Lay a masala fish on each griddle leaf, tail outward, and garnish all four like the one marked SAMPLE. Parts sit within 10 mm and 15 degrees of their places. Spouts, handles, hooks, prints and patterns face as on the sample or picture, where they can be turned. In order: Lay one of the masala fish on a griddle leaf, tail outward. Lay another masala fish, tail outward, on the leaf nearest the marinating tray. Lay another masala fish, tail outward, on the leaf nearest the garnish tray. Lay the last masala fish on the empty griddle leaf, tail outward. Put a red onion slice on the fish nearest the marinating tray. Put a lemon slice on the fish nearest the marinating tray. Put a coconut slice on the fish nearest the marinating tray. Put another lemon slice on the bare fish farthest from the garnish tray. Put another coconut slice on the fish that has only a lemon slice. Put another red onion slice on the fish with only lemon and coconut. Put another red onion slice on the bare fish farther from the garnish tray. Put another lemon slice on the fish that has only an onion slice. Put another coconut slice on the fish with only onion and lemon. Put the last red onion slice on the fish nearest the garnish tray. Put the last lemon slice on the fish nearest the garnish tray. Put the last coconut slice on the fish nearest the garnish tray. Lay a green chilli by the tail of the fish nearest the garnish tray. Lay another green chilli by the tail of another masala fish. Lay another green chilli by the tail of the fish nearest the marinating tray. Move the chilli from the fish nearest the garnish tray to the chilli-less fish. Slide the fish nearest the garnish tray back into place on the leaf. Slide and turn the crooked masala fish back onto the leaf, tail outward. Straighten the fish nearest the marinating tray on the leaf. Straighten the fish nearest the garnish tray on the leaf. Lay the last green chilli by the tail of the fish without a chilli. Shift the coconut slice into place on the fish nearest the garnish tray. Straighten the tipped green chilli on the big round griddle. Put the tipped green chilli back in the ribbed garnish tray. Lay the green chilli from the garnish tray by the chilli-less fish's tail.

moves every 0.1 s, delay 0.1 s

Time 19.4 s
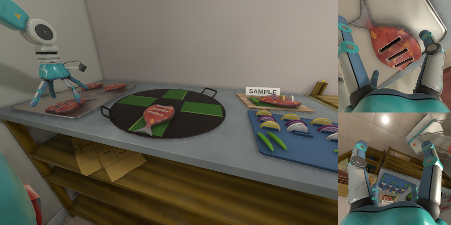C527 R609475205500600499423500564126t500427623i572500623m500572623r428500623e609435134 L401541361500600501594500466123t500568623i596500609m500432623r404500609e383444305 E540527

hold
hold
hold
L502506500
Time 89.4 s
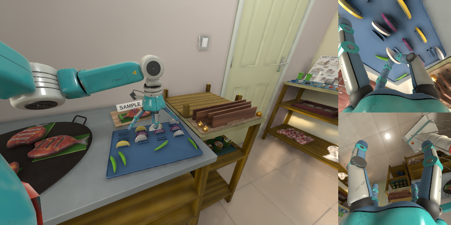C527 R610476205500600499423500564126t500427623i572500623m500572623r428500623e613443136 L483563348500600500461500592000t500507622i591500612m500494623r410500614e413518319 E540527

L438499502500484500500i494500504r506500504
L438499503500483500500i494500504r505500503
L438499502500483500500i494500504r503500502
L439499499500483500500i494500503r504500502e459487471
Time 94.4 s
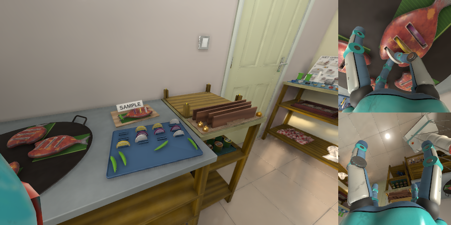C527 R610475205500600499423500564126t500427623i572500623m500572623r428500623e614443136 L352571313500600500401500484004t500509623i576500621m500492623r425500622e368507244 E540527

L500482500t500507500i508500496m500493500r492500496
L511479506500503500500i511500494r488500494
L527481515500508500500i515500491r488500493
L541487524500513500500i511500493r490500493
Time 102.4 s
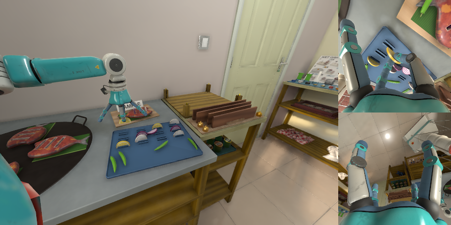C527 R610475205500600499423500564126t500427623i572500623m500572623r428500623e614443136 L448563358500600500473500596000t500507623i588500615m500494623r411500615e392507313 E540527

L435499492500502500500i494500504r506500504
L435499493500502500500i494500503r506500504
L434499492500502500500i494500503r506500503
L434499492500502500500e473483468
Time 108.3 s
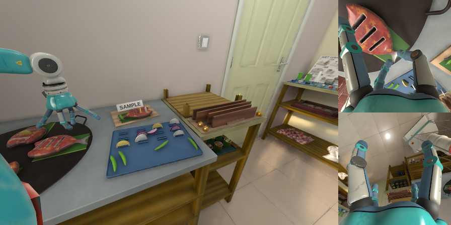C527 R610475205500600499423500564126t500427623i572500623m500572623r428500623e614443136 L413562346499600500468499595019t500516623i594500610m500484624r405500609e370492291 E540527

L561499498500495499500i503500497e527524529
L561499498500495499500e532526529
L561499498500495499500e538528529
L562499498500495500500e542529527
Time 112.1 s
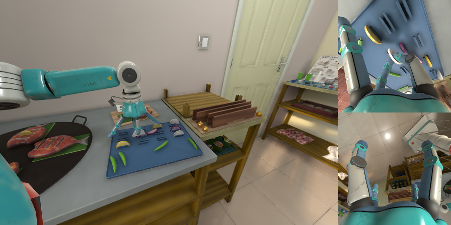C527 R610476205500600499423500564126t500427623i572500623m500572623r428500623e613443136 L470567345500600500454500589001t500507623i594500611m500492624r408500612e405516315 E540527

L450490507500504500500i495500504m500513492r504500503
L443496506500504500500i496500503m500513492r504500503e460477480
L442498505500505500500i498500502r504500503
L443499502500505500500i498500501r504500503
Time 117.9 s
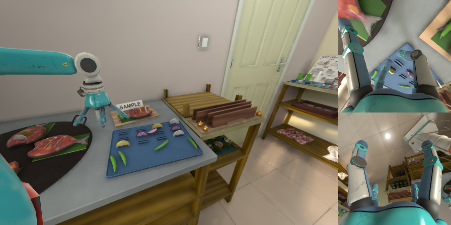C527 R610475205500600499423500564126t500427623i572500623m500572623r428500623e614443136 L445562352500600500468500595019t500516623i592500612m500484623r407500611e386501310 E540527

L562498508500497499500
L562498507500497500500
L561498507500497500500r498500498
L555502507501497499500
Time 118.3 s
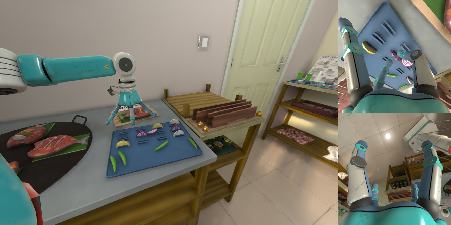C527 R610475205500600499423500564126t500427623i572500623m500572623r428500623e613443136 L472562355499600499464500593019t500516623i592500612m500484623r408500612e409511321 E540527

L545506506501498499500r498500498
L528510503500499500500r498500498
L512511501500499500500r498500498
L503508500
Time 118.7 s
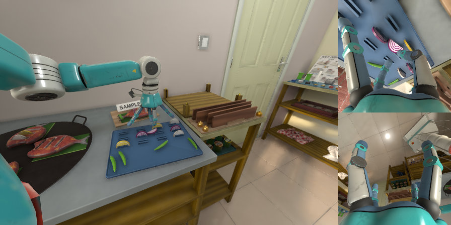C527 R610475205500600499423500564126t500427623i572500623m500572623r428500623e613443136 L486566357499600500462500593019t500516623i592500612m500484623r409500613e421514324 E540527

hold
Lr496500497
hold
hold
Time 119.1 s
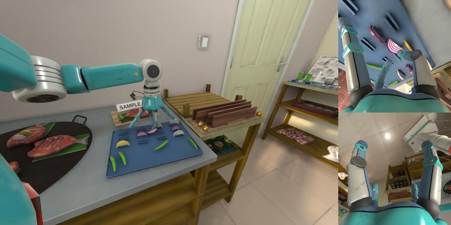C527 R610475205500600499423500564126t500427623i572500623m500572623r428500623e613443136 L486568357500600500462500592019t500516623i592500612m500484623r409500613e422515324 E540527

Lr497500497
Lr497500497
Lr497500497
L499499499r498500498
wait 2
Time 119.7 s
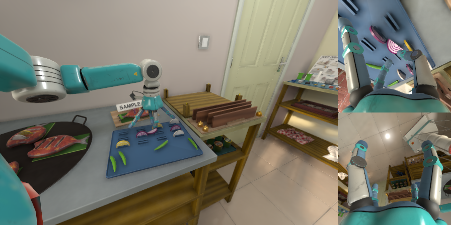C527 R610475205500600499423500564126t500427623i572500623m500572623r428500623e613443136 L486568357500600500462500592019t500516623i592500612m500484623r407500612e422515324 E540527

L496501498502500500500t500502500i502500498m500498500r498500498
L493503497503500501500t500507500m500493500r498500498
L495506498r498500498
L499509500i502500498
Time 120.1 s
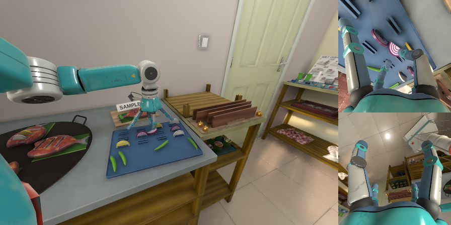C527 R610475205500600499423500564126t500427623i572500623m500572623r428500623e614443136 L484569356499600502462497592026t500520623i591500613m500481623r409500613e420515323 E540527

L500511500
L499511500e502507495
L499511499
L500509499i504500497
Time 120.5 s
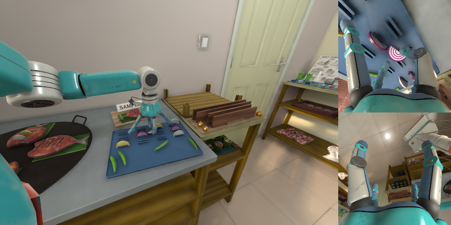C527 R610475205500600499423500564126t500427623i572500623m500572623r428500623e613443136 L484575356499600502462498592033t500523623i590500614m500477623r410500614e421518321 E540527

L500506500
L500504500
Li503500497
Li503500497
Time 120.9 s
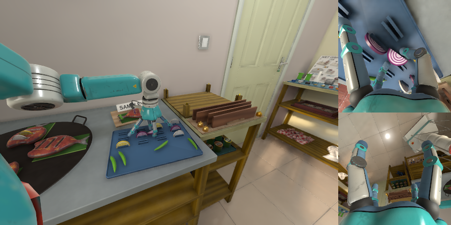C527 R610475205500600499423500564126t500427623i572500623m500572623r428500623e613443136 L484577356499600502462497592033t500523623i593500611m500477623r410500614e421519321 E540527

Li503500497
Li502500498
hold
hold
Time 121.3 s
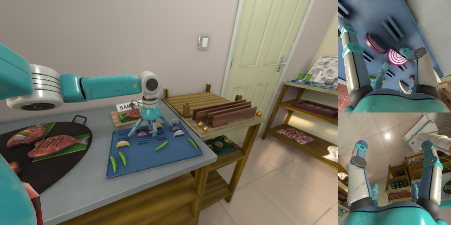C527 R610475205500600499423500564126t500427623i572500623m500572623r428500623e613443136 L484577356499600502462497592033t500523623i592500612m500477623r410500614e421519321 E540527

Li504500496
hold
hold
hold
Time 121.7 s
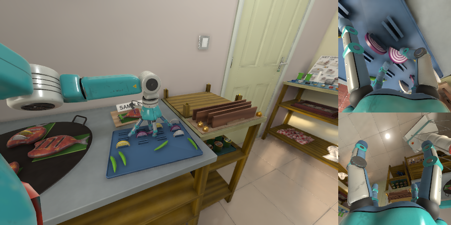C527 R610475205500600499423500564126t500427623i572500623m500572623r428500623e613443136 L484577356499600502462497592033t500523623i592500612m500477623r410500614e421519321 E540527

L499500500499499499500t500496500m500504500r494500495
L499500501498499499500t500497499i504500497m500505498
L499500501t500493497i501500499m500510496r497500498
Lt500491496i498500502m500513494r503500502
Li494500504r506500505
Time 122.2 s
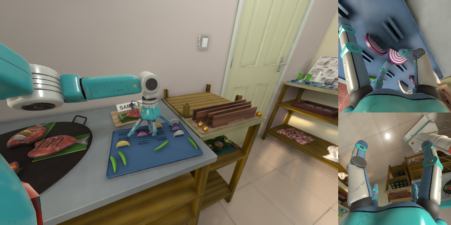C527 R610475205500600499423500564126t500427623i572500623m500572623r428500623e613443136 L484578356500600500461500592024t500519622i594500611m500482622r406500610e421519321 E540527

Li495500504m500507498
Li495500504r505500504
L499497502500496500500t500506503i507500494m500493504r494500495
L499496503499491500500t500502502i505500496m500497502r494500495
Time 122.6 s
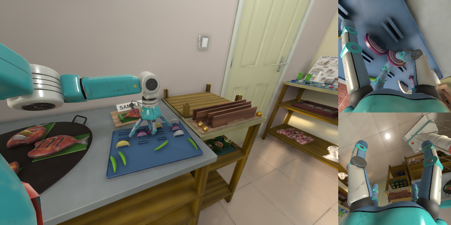C527 R610475205500600499423500564126t500427623i572500623m500572623r428500623e613443136 L484578357500600501460499592007t500512619i588500615m500492618r412500615e421519321 E540527

L500496503500489499500t500506504i504500497m500490505r496500497
L499496503500488499500i503500497m500493503r496500497
L498497502500491500500i503500497
Li503500497
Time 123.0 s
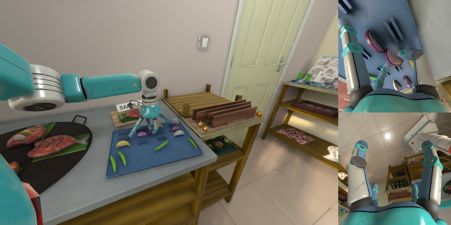C527 R610475205500600499423500564126t500427623i572500623m500572623r428500623e613443136 L484577358501600500447500585020t500518623i592500612m500484622r406500611e421520321 E540527

L499498500500499500500i505500496r498500498
hold
hold
L500497500t500497499m500501500
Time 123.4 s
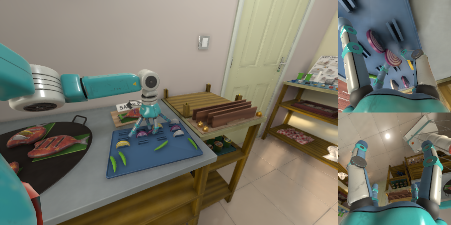C527 R610475205500600499423500564126t500427623i572500623m500572623r428500623e613443136 L484576358500600500444500583024t500519624i594500611m500482623r406500610e421520321 E540527

L500496500t500494499m500504500
L500496500t500495500
L499497500m500505500
Lt500498499m500505498r498500498
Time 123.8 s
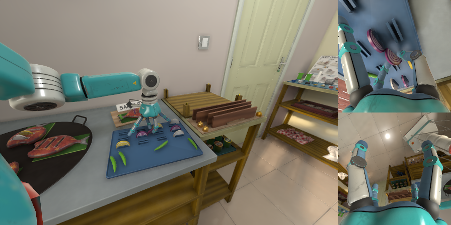C527 R610475205500600499423500564126t500427623i572500623m500572623r428500623e613443136 L484575358500600500444500583016t500514623i596500609m500484623r406500610e421519321 E540527

L500498500t500499500m500502500
Lr497500497
hold
hold
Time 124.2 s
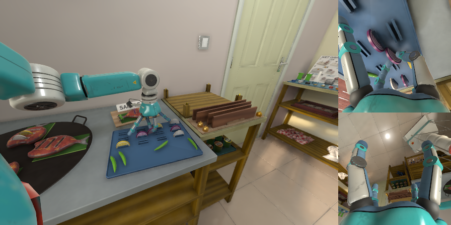C527 R610475205500600499423500564126t500427623i572500623m500572623r428500623e613443136 L484575359500600500444500583013t500513623i596500609m500487623r406500611e421519321 E540527

hold
L500499498t500496500m500504500r498500498
L500499497t500495500m500505500
L500499498t500495500m500505500
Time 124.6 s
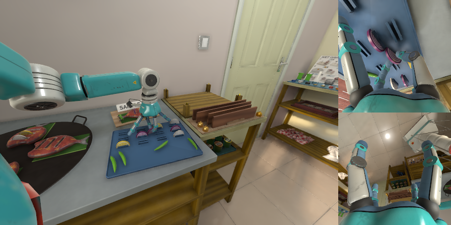C527 R610475205500600499423500564126t500427623i572500623m500572623r428500623e613443136 L484575358500600500444500583012t500512623i596500609m500487623r406500611e421519321 E540527

L500497499t500495500m500505500
L500490500t500495500m500505500
L498481500t500498499m500502499
L491474499t500496497i499500500m500507496r498500498
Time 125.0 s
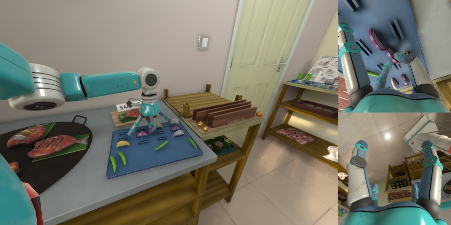C527 R610475205500600499423500564126t500427623i572500623m500572623r428500623e613443136 L484574358500600500444500583003t500507624i596500609m500491624r407500611e421519321 E540527

L481472499500501500500t500493495i497500502m500512492r501500500
L463480499500503500500t500491494i494500505m500514491r503500503
L447490498500505500500i494500504r504500503
L438496498500506500500t500491495i496500503r504500503
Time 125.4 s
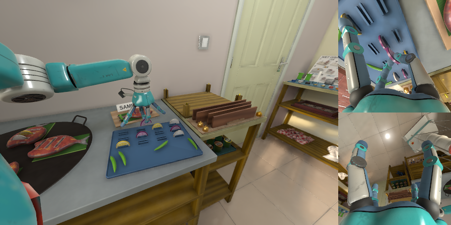C527 R610476205500600499423500564126t500427623i572500623m500572623r428500623e613443136 L471563358500600500447500585000t500506623i590500614m500493623r410500614e406511320 E540527

L435498498500506500500i497500502m500513493r504500503
L435498498500506500500r505500503e455478476
L436498498500506501500
L436499498500507501500
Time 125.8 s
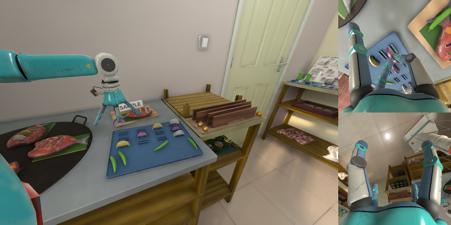C527 R610475205500600499423500564126t500427623i572500623m500572623r428500623e614443136 L447563357500600500454500589000t500506623i584500618m500493623r414500617e390504312 E540527

L435499499500507500500i501500499r503500502
L435499498500506500500r504500502
L435499498500506501500e477483473
L435499498500506501500
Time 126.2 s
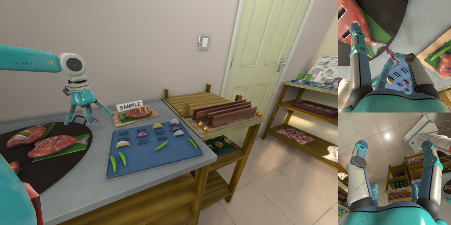C527 R610475205500600499423500564126t500427623i572500623m500572623r428500623e614443136 L418563357500600500463500593000t500506623i581500620m500493623r418500619e375492301 E540527

L435500498499506500500r503500501
L435500498500506500500
L435499498500506501500r503500501
L437499498500506501500
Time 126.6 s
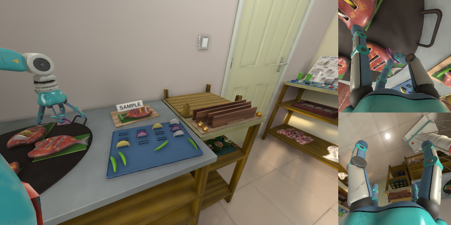C527 R610476205500600499423500564126t500427623i572500623m500572623r428500623e614443136 L389563356500600500471500596000t500506623i580500621m500493623r422500621e368488290 E540527

L441500498500506500500
L450502498500505500500
L461504499500504501500
L476507499500503501500
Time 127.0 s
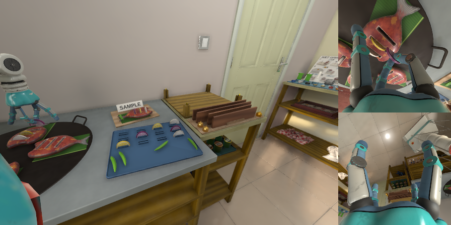C527 R610476205500600499423500564126t500427623i572500623m500572623r428500623e614443136 L361564355500600500480500598000t500506623i580500621m500493623r424500621e367488287 E540527

L488508499
L495505500
hold
hold
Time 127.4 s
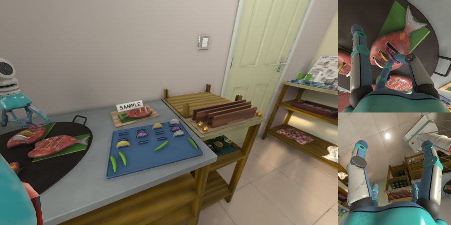C527 R610476205500600499423500564126t500427623i572500623m500572623r428500623e614443136 L356567355500600500482500598000t500506623i580500621m500493623r424500621e368490288 E540527

hold
L500500500
L499502501500501500500
L499504501
L499504500
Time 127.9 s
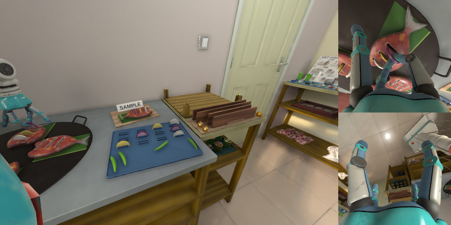C527 R610476205500600499423500564126t500427623i572500623m500572623r428500623e614443136 L356568356499600500482500598000t500506623i580500621m500493623r424500621e368490289 E540527

L500504500
L500505500
L500505500
L500504500
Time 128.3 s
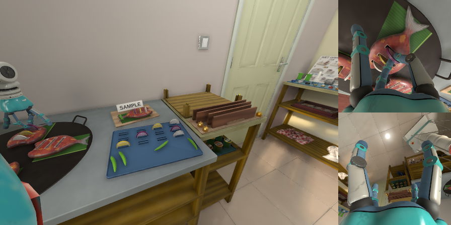C527 R610476205500600499423500564126t500427623i572500623m500572623r428500623e614443136 L356570356500600500482500598000t500506623i580500621m500493623r424500621e369492289 E540527

L500504500
L500504500
hold
hold
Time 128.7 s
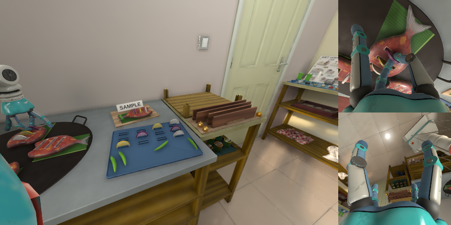C527 R610476205500600499423500564126t500427623i572500623m500572623r428500623e614443136 L356572356500600500482500598000t500506623i580500621m500493623r424500621e369493290 E540527

hold
L500498499500500499500t500495497i503500498m500508496
Lt500499499i501500500m500501499
L499498500t500501500m500499500
L500496500t500502500m500497500
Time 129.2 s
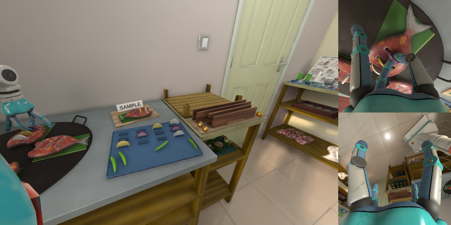C527 R610476205500600499423500564126t500427623i572500623m500572623r428500623e614443136 L356572356500600500482500598001t500507623i580500621m500493623r424500621e369493289 E540527

L500488500t500504500m500497500
L503479500t500507500i503500498m500494500r496500498e495490495
L517477500t500507500i509500494m500493500r488500494
L534482498500499500500r486500492
